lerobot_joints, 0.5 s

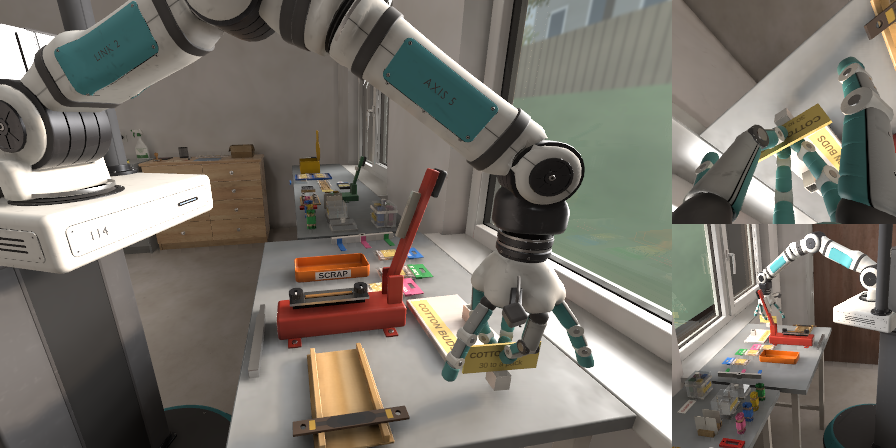R joints -3 59 68 0 53 -107, 732 40 73, 0 0 -100, -34 94 0, 2, tips 0 -6 146, 93 -30 144, 6 8 147, -6 8 147, -94 -31 143. Torso joints 653. Base. Camera 598 -365 386, -24 92 -32, 97 25 -2
{"j1.pos": -3.3, "j2.pos": 58.6, "j3.pos": 68.0, "j4.pos": 0.2, "j5.pos": 53.0, "j6.pos": -106.8, "grip.pos": 1, "thumb_x.pos": 0.0, "thumb_y.pos": -6.3, "thumb_z.pos": 146.5, "index_x.pos": 92.6, "index_y.pos": -30.0, "index_z.pos": 143.6, "middle_x.pos": 6.4, "middle_y.pos": 8.1, "middle_z.pos": 147.1, "ring_x.pos": -6.2, "ring_y.pos": 7.9, "ring_z.pos": 147.3, "little_x.pos": -94.3, "little_y.pos": -30.6, "little_z.pos": 142.9, "t1.pos": 653.4, "forward.pos": 0.0, "left.pos": 0.0, "turn_left.pos": 0.0}

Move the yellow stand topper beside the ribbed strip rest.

{"j1.pos": -1.4, "j2.pos": 47.4, "j3.pos": 89.3, "j4.pos": 0.4, "j5.pos": 43.1, "j6.pos": -100.6, "grip.pos": 0, "thumb_x.pos": 0.0, "thumb_y.pos": 1.6, "thumb_z.pos": 142.1, "index_x.pos": 90.4, "index_y.pos": -28.9, "index_z.pos": 145.1, "middle_x.pos": 0.4, "middle_y.pos": -0.1, "middle_z.pos": 141.6, "ring_x.pos": -0.4, "ring_y.pos": 0.0, "ring_z.pos": 141.6, "little_x.pos": -90.3, "little_y.pos": -29.4, "little_z.pos": 144.3, "t1.pos": 653.3, "forward.pos": 0.0, "left.pos": -0.1, "turn_left.pos": 0.0}
